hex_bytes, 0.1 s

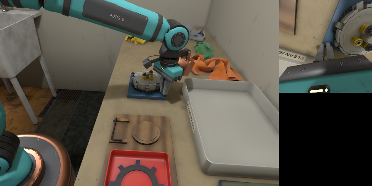R 115 414 563, 0 100 0, -53 0 85, 9. Camera 460, 2 61 79, 100 -4 0

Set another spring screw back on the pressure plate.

800800800800800800FFF
